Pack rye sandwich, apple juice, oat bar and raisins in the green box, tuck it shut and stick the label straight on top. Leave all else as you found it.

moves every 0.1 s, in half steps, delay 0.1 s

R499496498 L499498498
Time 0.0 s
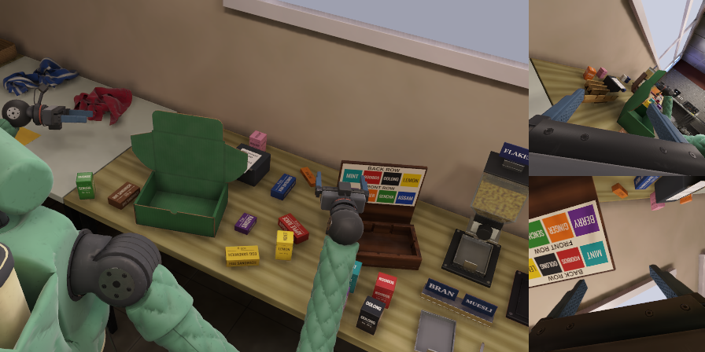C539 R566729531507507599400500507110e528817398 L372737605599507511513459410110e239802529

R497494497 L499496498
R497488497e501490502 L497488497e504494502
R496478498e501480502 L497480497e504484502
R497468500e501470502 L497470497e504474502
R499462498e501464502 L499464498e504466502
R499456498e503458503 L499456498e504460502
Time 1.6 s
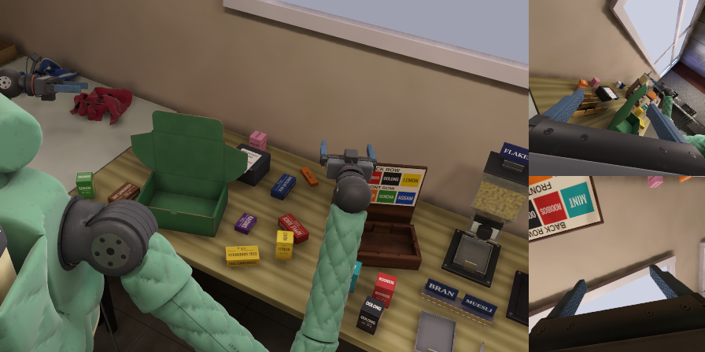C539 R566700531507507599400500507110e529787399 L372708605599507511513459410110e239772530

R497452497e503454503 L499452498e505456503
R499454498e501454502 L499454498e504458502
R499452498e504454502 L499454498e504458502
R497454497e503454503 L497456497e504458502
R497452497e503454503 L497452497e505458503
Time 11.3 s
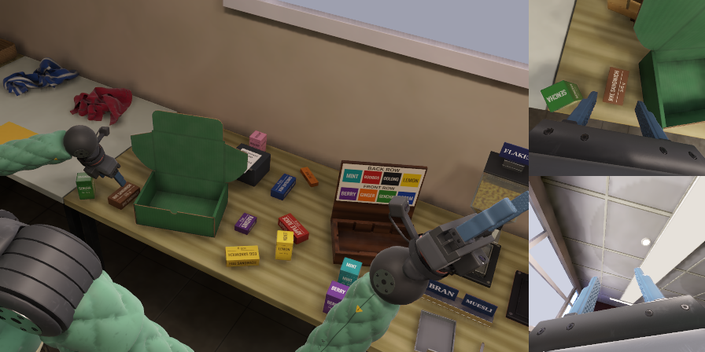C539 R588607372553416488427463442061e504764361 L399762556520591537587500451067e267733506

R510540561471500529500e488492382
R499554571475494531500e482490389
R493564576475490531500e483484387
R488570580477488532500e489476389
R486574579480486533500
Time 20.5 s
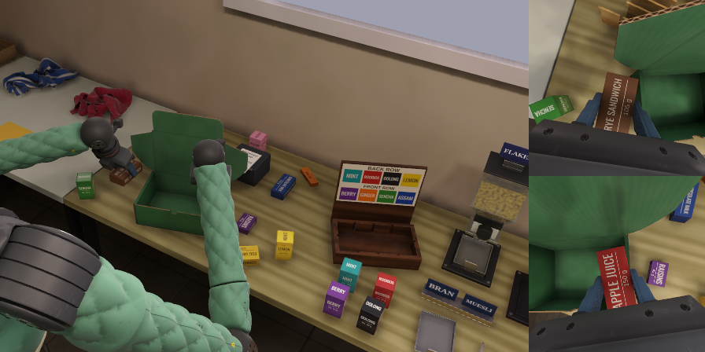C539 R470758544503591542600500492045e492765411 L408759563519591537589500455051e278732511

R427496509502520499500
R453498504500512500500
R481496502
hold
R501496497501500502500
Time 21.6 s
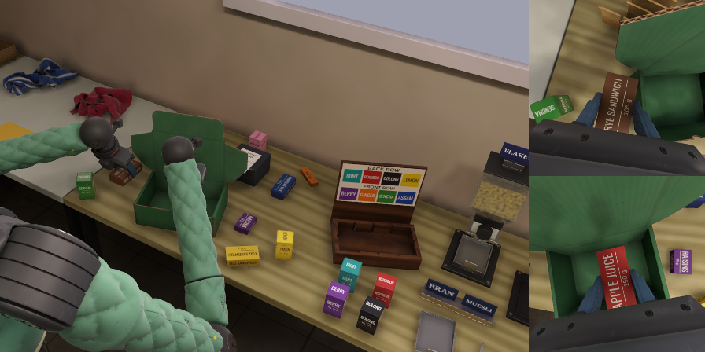C539 R459758545507591542598500482045e484767415 L408759563519591537589500455051e278732511

hold
hold
R503516507
R506538517
R508564527 L501498497
R511578533
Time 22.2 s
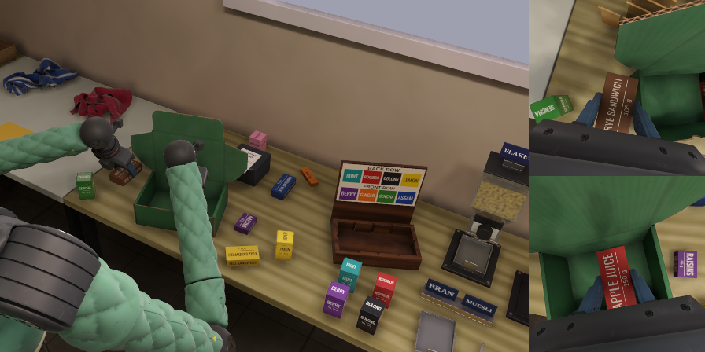C539 R461765549507591541598500482045e483768414 L408759563519591537589500455051e278732511

R509584529
R505578520
R502558508
R501538502
R502512499
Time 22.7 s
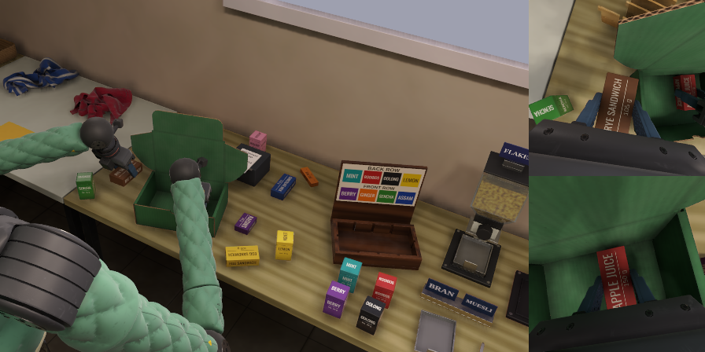C539 R462783554507591542598500482045e480770412 L408759563519591537589499455051e278732511

hold
hold
R499502498500500500513
hold
hold
hold
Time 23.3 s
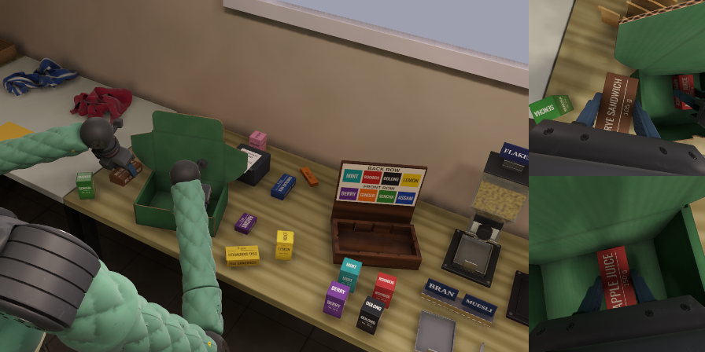C539 R462784554507591542598500482056e480770412 L408759563519591537589499455051e278732511

R501492497
R500472491
R498450486 L503494497
R498420477499500498500 L516492491502496499500
R502404471498498496500 L533490485502492499500
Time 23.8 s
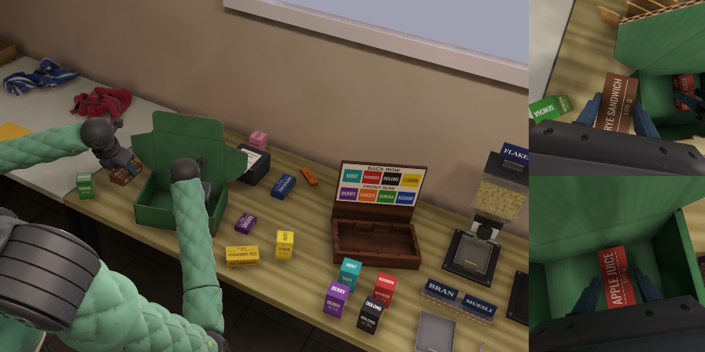C539 R462778552508591542598500482058e481769412 L409758562519591537589499455051e279733511

R524400465495488494500 L557488476501488502500
R544412462491480491500 L576488469501484502500
R567436463488474488500 L588492466500480500500e598498521
R573458467486470484500 L590498465500478500500e593480530
R575474472485468482500 L585496465500480500500e589464536
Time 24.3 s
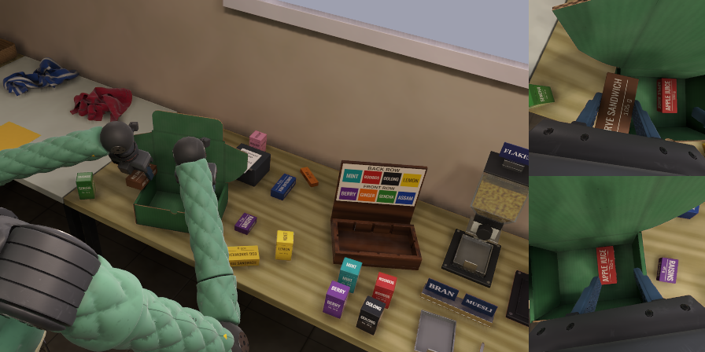C539 R471757544509592537600491497058e497761413 L426757556514591540595500468051e299733515

R574478475485466482500 L581498465500480500500e585454538
R576480474486466484500 L563498474500484500500e567452535
R575478477486468484500 L542498481500490500500e547458527
R572480480486468484500 L519498489499496498500e525476515
R569480486486468484500
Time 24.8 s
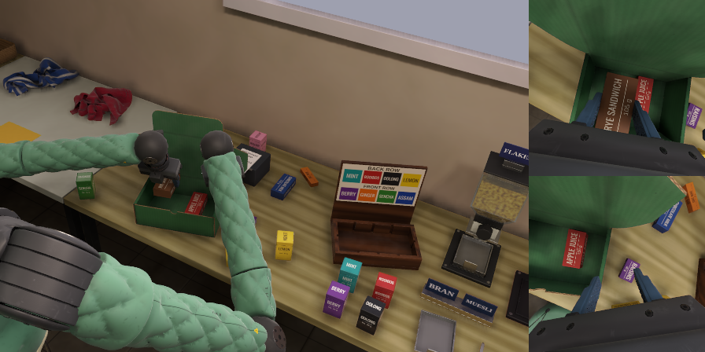C539 R491753538513595529594478528058e515748409 L443758550508591542598501481051e313723523

R556486492489474485500
R542488496491480489500
R523492498
R508494498499496498500
hold
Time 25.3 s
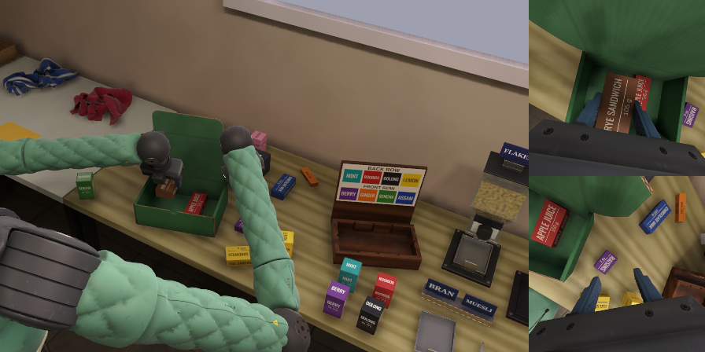C539 R503750536517596524585473546058e522742408 L443758549508591541598500481051e313723523

hold
hold
L497496499
R496498500 L496496500
R494496501
L496496500
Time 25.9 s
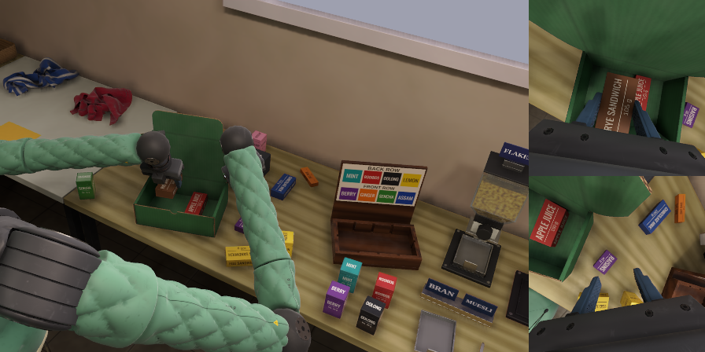C539 R503751536517595524585473546058e522742408 L443758550508591541598500481051e313723523

hold
hold
hold
L499516507
L501538517
L504564529
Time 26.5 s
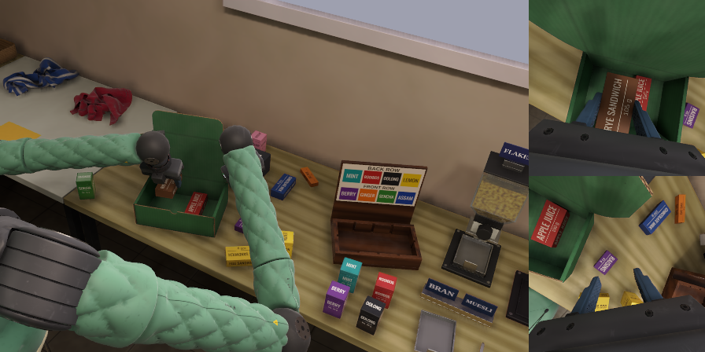C539 R502750536517595524585473546058e522742408 L443760551508591541598500481051e313724522

L507580534
L504584529
L502576519502498499500
L500558509
L499536503
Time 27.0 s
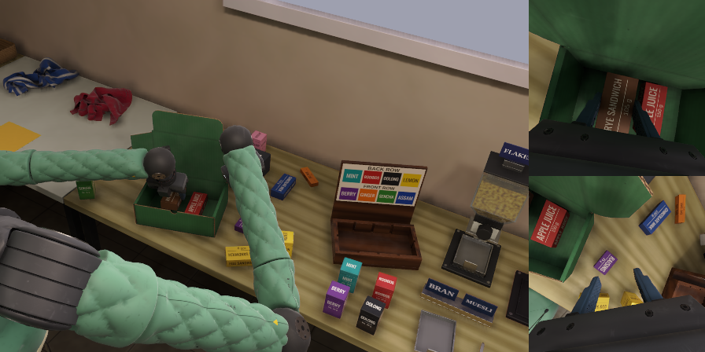C539 R502750537517595524585473546058e522742408 L444781558507591542598500482051e315730518

L498512501
L497502499
hold
hold
R497498499500500500540 L499498498500500500513
R497498499500500500540
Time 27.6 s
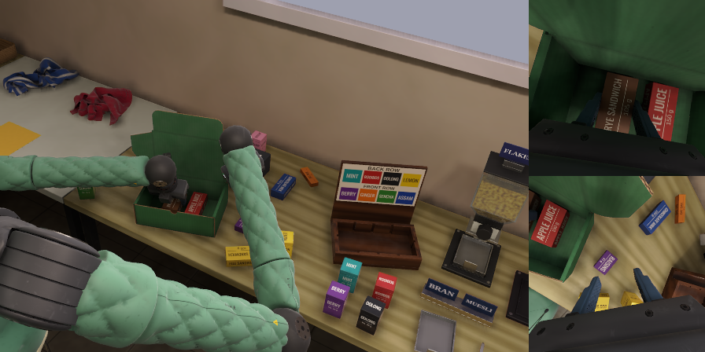C539 R502750537517595524585473546058e522742409 L444784558508591542598500482051e315730518

R497496499499500498540
R499496498499500498520
R497496499500500500500
hold
R505494498499496498500 L496484495
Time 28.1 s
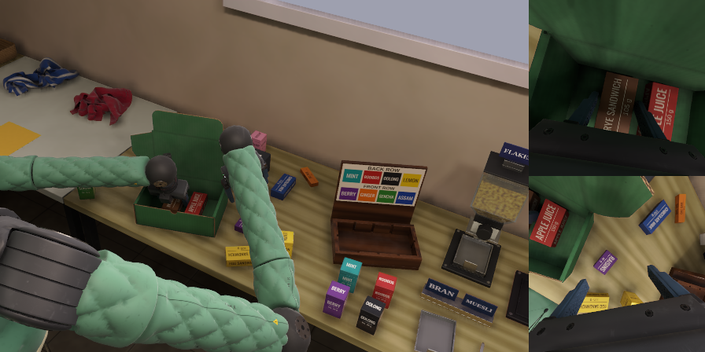C539 R502751537518596524585473546103e522742409 L444784558507591542598500482064e315730518

R518492496496492495500 L495464489
R538488500494484492500 L493434481500502500500
R553486506490474487500 L490408474
R566486514488468483500 L479396474498508501500
R566490520485468482500 L460402479498520501500
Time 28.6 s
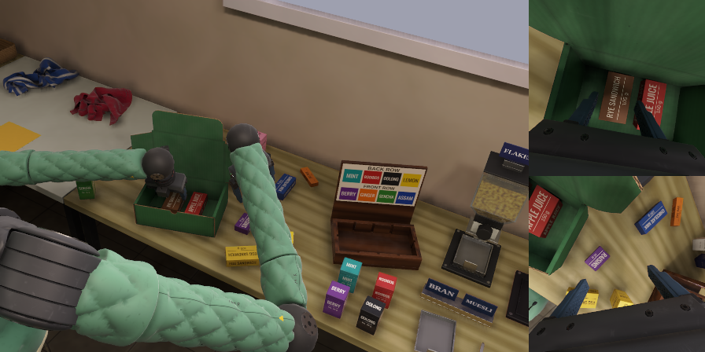C539 R512749537521595521575470559103e528734409 L443769554508590542598500481064e312725521

R565492527485468482500 L441420485497530503500
R562490535486468484500 L430440492496534506500
R560492541488468483500 L428458497496538506500
R557496549488468483500 L428466500495540504500
R553502553487468482500 L428470500495540504500
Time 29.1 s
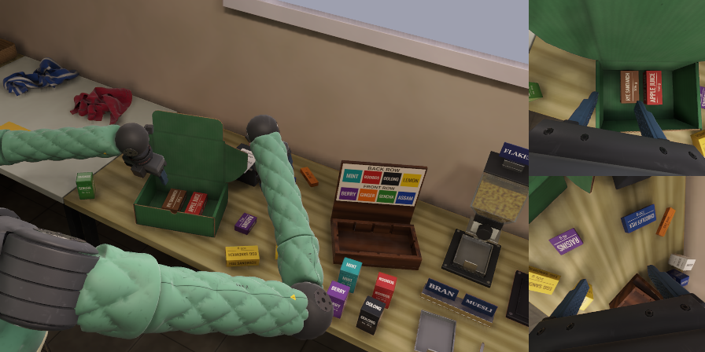C539 R528748546530594517550470581103e533723417 L428753552516592536589503454064e291715525

R545504554487468482500 L430472501495538504500
R539508557487466482500 L432470505498538505500
R531510558488468483500 L440470508498538505500
R526514561488468483500 L448470511495538504500e449458504
R522516563488468483500 L456470514495540504500
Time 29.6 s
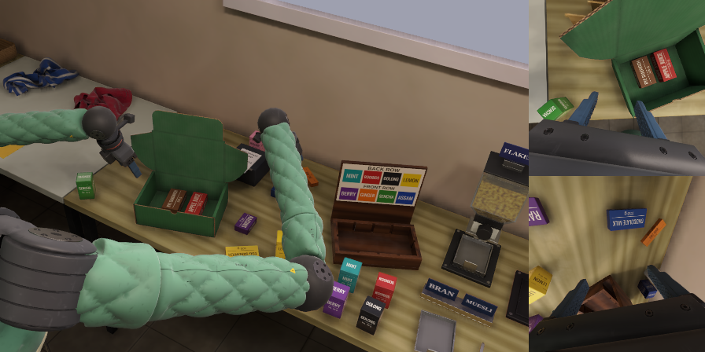C539 R540751561539591515521475595103e532716429 L412746553523594527568505427064e273706525

R517520565485468482500 L464466518495540504500
R512522565487468482500 L472466521496538506500
R507524569487466482500 L479464527498538505500
R505524568488466483500 L488466527497538503500
R500526568488468483500 L494464531495538504500
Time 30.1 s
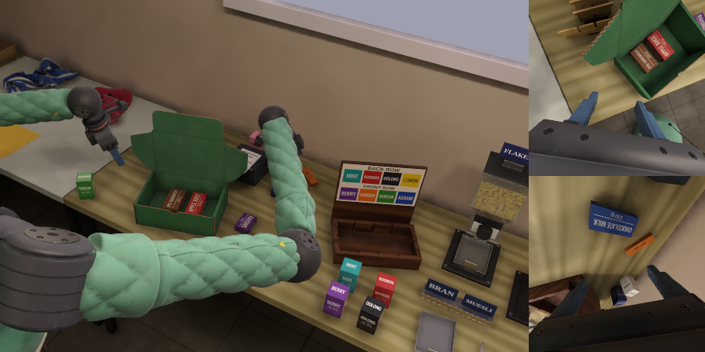C539 R544758579548586517489487599103e525711444 L405739559526595516538505408064e266696527

R498528567488468483500 L500462533496538506500
R497526561489472485500 L506462537498538505500
R495518546492478488500 L514462540497538503500
R495510528497486493500 L519460542497538503500
R497504512 L524458544498538505500
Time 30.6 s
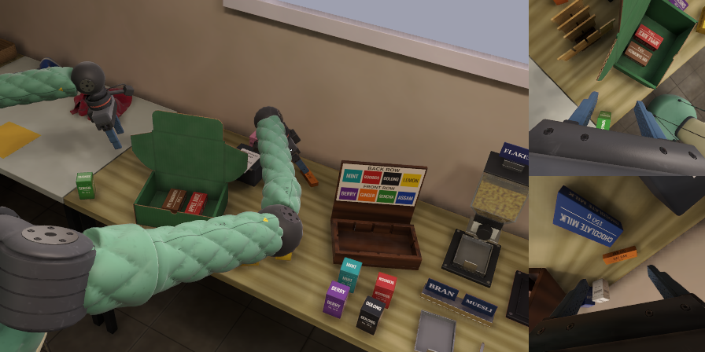C539 R544764594554582520465500594103e516708455 L406730569525597503505502400064e273689531

L524464538498532505500
R498496496500500500500 L523470531497526503500
L513482518498516501500
L504490509
hold
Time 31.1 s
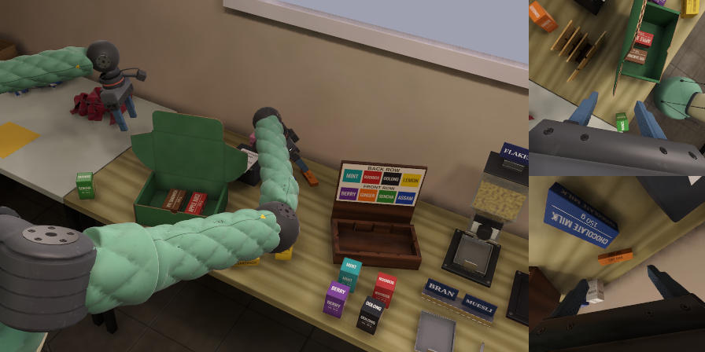C539 R544765595554582521463500593103e516708456 L411723577522597496482500402064e281685535

hold
hold
hold
hold
R501498497 L500498496
hold
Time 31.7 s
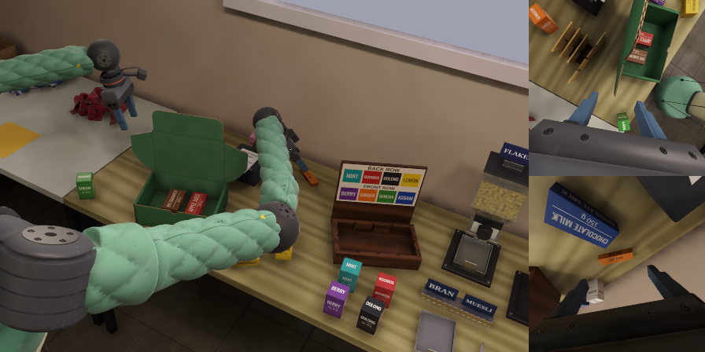C539 R544765595554582521464500593103e516708456 L411723577523597496482500402064e281685535

R500496496
hold
hold
R510510502500500500503
R523526507 L499498498
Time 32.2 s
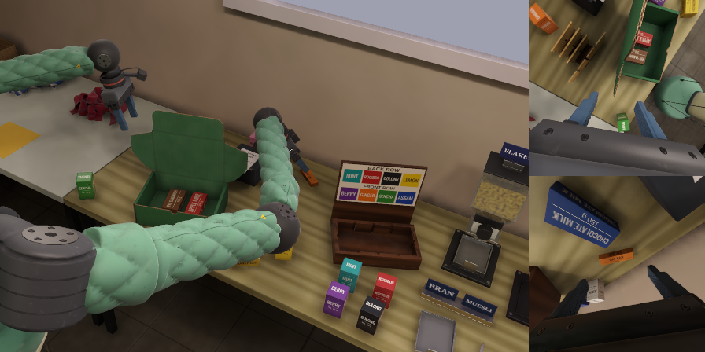C539 R545766595554582521464500593106e516708456 L411723577523597496482500402064e281685535

R538546511
R543556513
R536562512500498500500 L499496498
R528556509
R515544504
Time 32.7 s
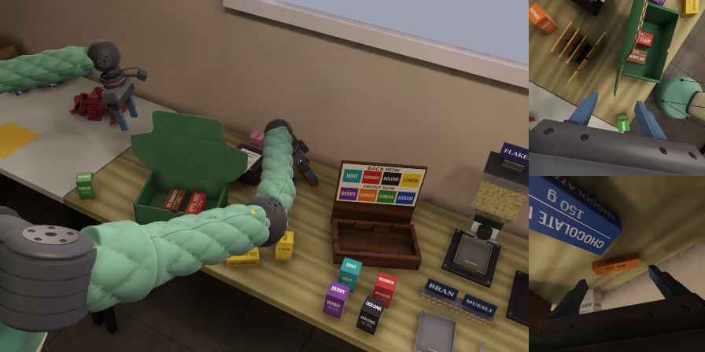C539 R555781599553582521463501593106e508709463 L412723577523597496482500402064e281685535

R509534500502500499500
R501516497
hold
hold
R498496496
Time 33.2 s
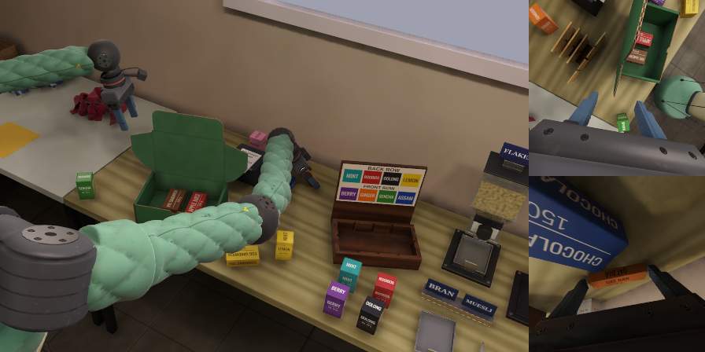C539 R556786599554582521463500593106e505710464 L411723577523597496482500402064e281685535

R498496496500500500479
hold
hold
hold
R498490496
R498472496
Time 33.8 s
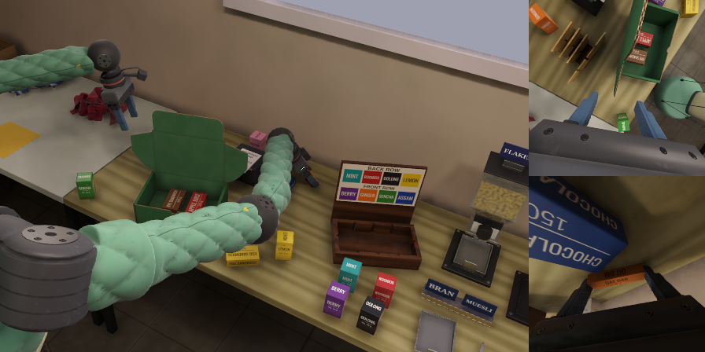C539 R556786599554582521463500593088e505710464 L411723577523597496482500402064e281685535

R498446496500500500496
R500414496
R497394493
R492388477501496502500
R487396457501490502500e552480461
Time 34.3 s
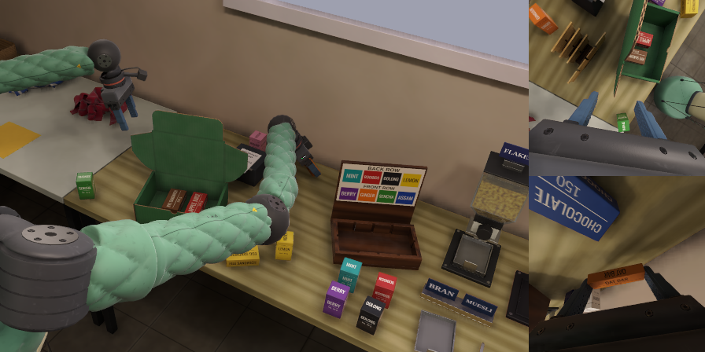C539 R556768598554582521463500593088e515706458 L412723577523597496482500402064e281685535

R484416431500486500500e568490432
R475442412500482500500
R469460398500478500500
R466470397498476501500
R458474394498476501500
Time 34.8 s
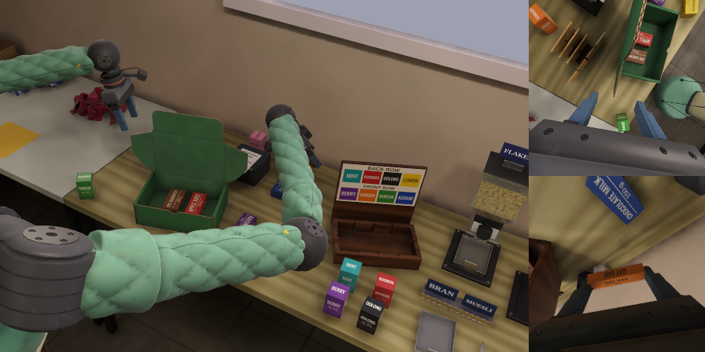C539 R550751578550581530449500586088e536705432 L412723577523597496482500402064e281685535

R450478400498476501500
R439484405498476501500
R429488407500476500500
R422492415501478502500
R414496423498478501500
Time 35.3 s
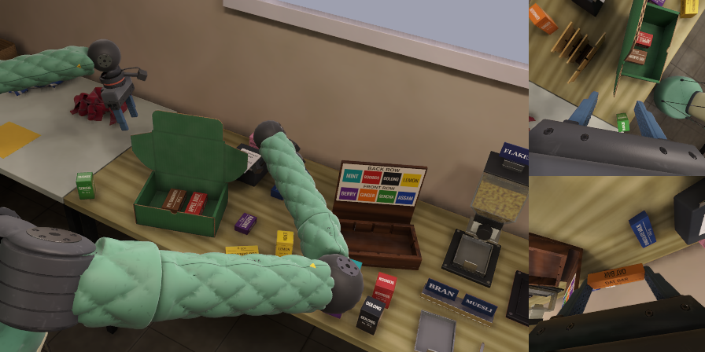C539 R536747554543581539432500573088e547704408 L412723577523597496482500402064e281685535

R403500432498476501500
R396504446498474501500
R389508463500474500500
R383512479500474500500
R380516498500474500500
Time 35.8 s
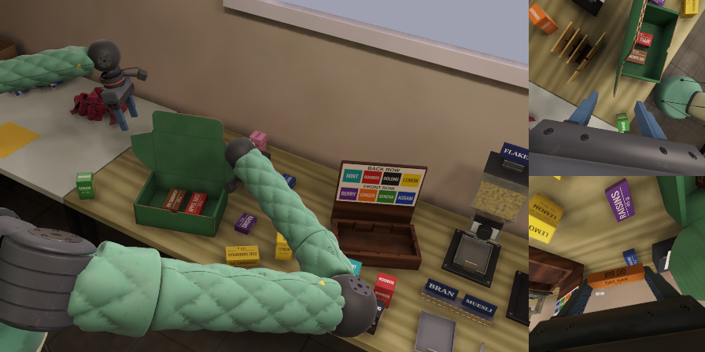C539 R510748540533581547418501557088e548705401 L412723577523597496482500402064e281685535

R382514510499474503500
R384516520498474501500
R385516528500476500500
R386518535500476500500
R388518538500476500500
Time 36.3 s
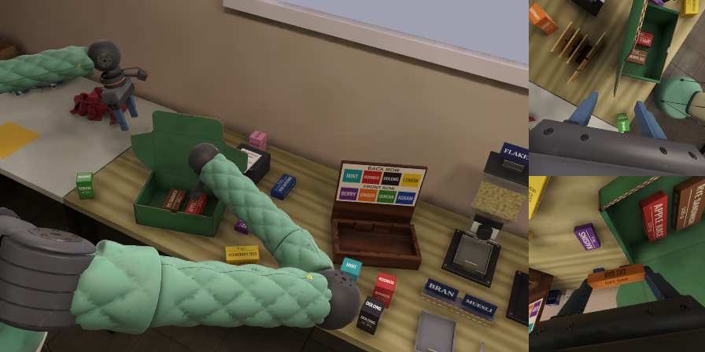C539 R481753545522582553407500538088e541713414 L412723577522597496482500402064e282685535

R392516538500478500500
R391516537501478502500
R412512529503482501500
R438508519502488499500
R467502511500494500500
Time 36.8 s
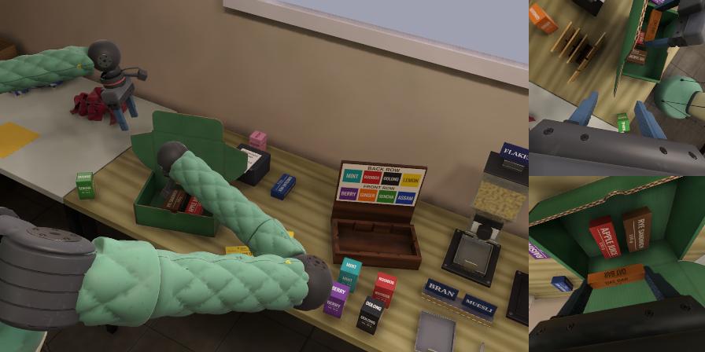C539 R456758554512582556402500520088e531718427 L412723577523597496482500402064e282685535

hold
hold
hold
R502510508
R503526521
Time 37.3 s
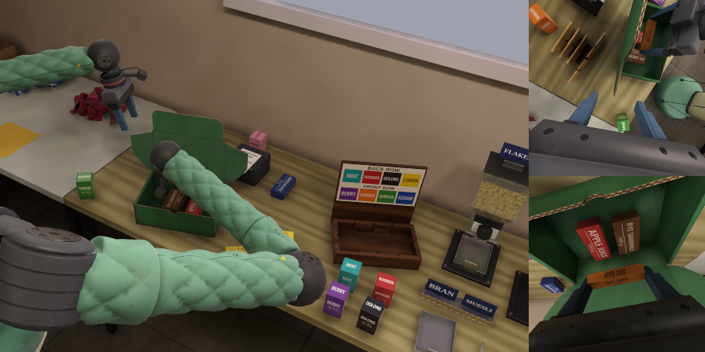C539 R453758555511582556402500519088e530719429 L411723577523597496482500402064e281685535

R505546531
R508560536
R504566529
R501560517
R502544505
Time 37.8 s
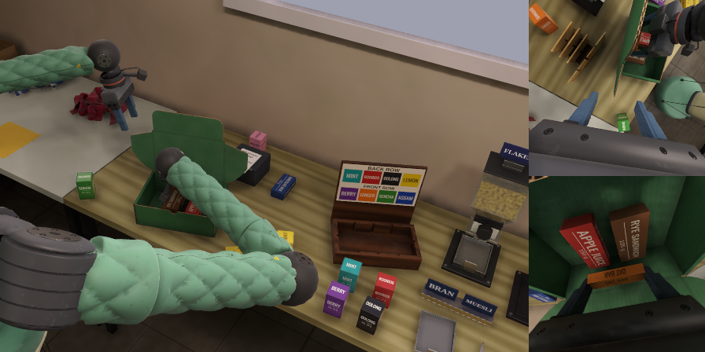C539 R455772563511582556402500519088e525724431 L411723577523597496482500402064e281685535

R500528500
R499512498
hold
hold
hold
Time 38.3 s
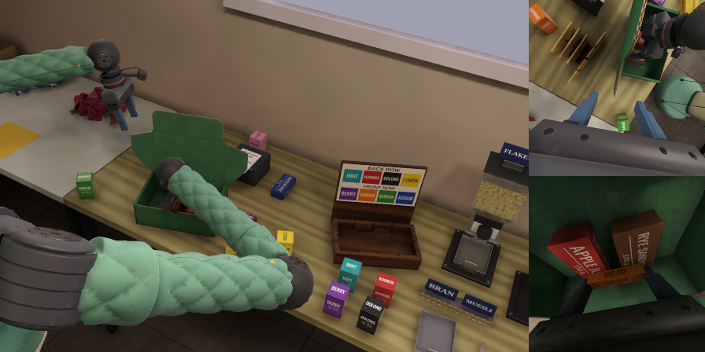C539 R455778563511582556402500519088e524725431 L411723577523597496482500402064e281685535

R499498498500498500513
hold
hold
hold
R498482495
R496460486
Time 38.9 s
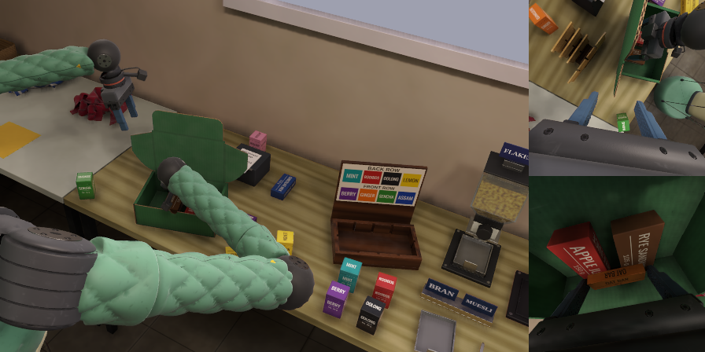C539 R455777563510582556402500518101e525725431 L411723577523597496482500402064e281685535

R500432476499504503500
R510412465496512506500
R519408460494520511500
R529426463490526518500
R539450469489530520500
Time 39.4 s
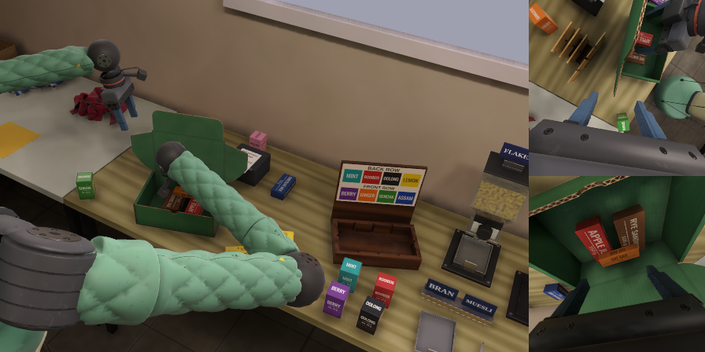C539 R458758555511585552405494530101e531719428 L411723577523597496482500402064e281685535

R544464476488534523500
R543474478488534523500
R542478481489532520500
R542482481489532520500e499508489
R540486482488534523500
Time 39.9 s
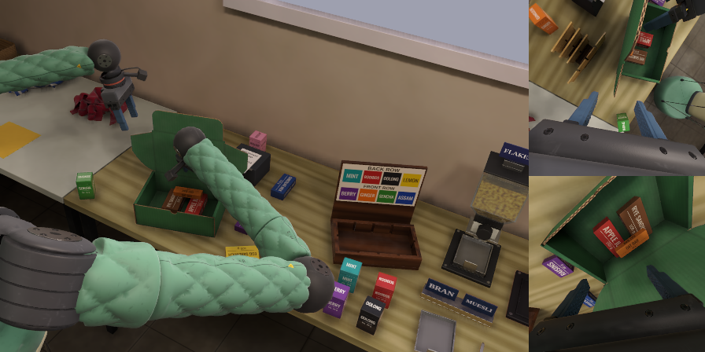C539 R469752550507591541420481557101e534718422 L412723577523597496482500402064e281685535

R540488482488534523500
R540492482489532520500
R540496482489532520500
R538498483489532520500
R538500483488534521500
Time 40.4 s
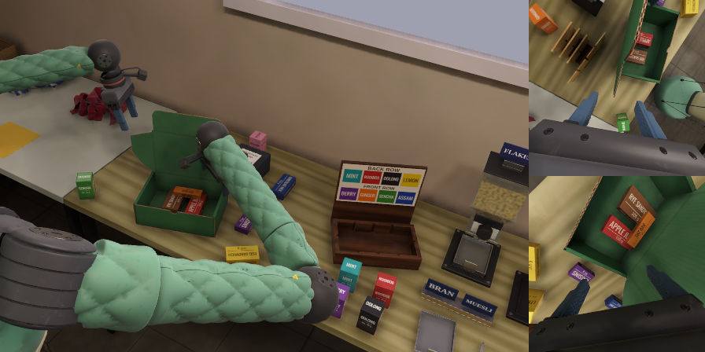C539 R480751546499595531445474579101e536719417 L412723577523597496482500402064e281685535

R536504482488532521500
R536504483490532522500
R538506483490534522500
R538508483489534520500
R536510483488532521500
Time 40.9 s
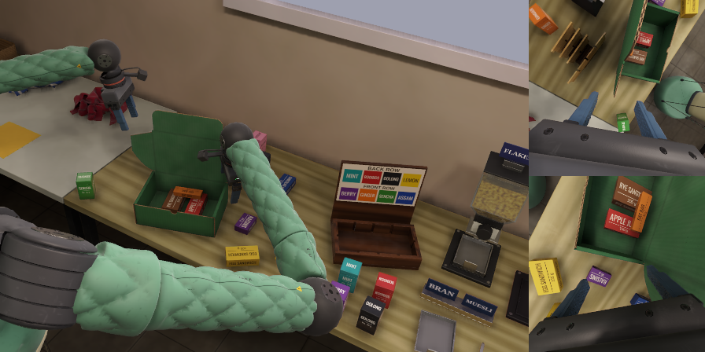C539 R490753542488597523476475594101e537721411 L412723577523597496482500402064e281685535

R535510484488532523500
R536514483488532523500
R535512484489532520500
R536514483489532520500
R535514484489532520500
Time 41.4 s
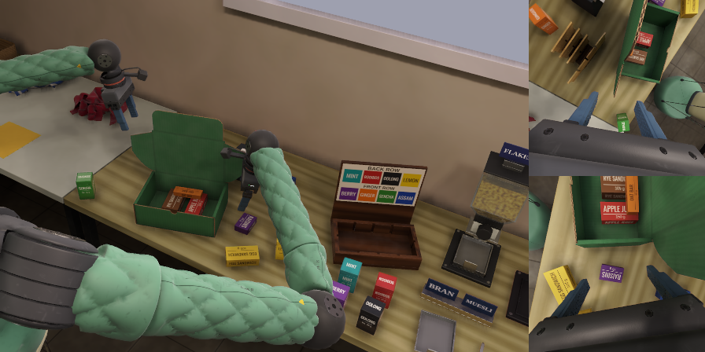C539 R499757538475595519508483598101e538723404 L412723577522597496482500402064e281685535

R537516485489534520500
R533518485489532520500
R534518487489532520500
R529516487491528519500
R524510491493522514500
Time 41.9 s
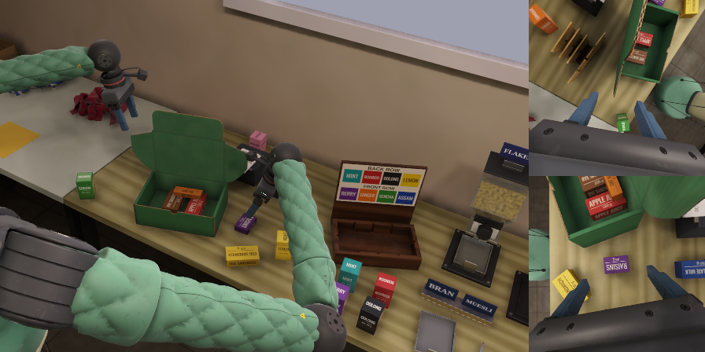C539 R509762535463591519538496593101e538726398 L412723577522597496482500402064e281685535

R515506493495514509500
hold
hold
hold
hold
hold
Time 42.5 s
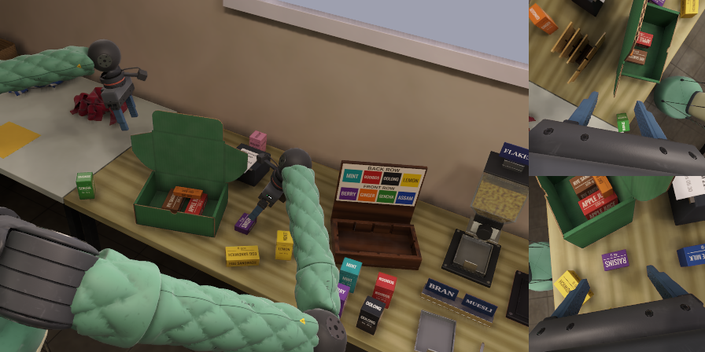C539 R511764534461590519543500590101e538726397 L412723577522597496482500402064e281685535

hold
R497494497
hold
R497496499
hold
R496500500500500500481
R487512501
R477530506
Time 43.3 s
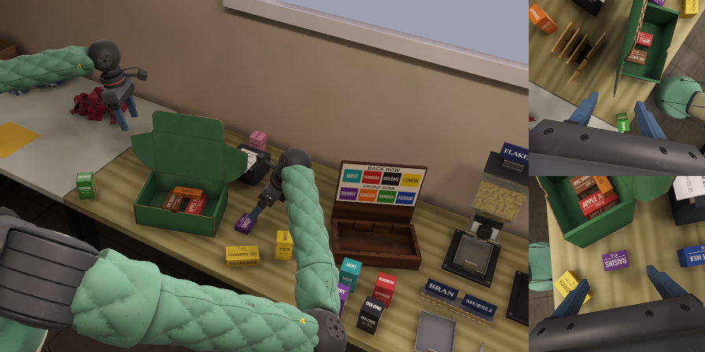C539 R510765534461590519543500590086e537727397 L412723577522597496482500402064e281685535

R464552512
R457566515
R462570513
R471562509500498500500
R482548504
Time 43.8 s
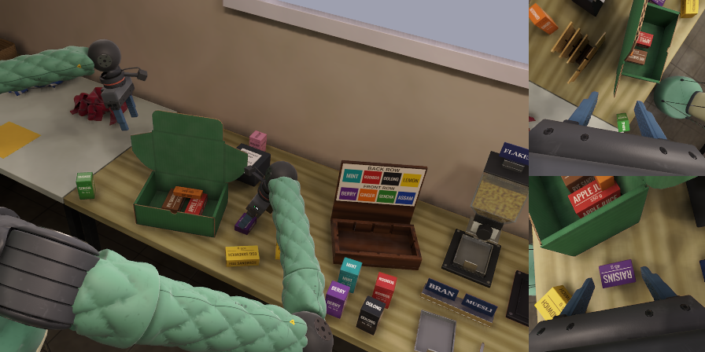C539 R502781538460590518543500590082e531734400 L412723577522597496482500402064e281685535

R488536503
R494518501
R496506500
hold
hold
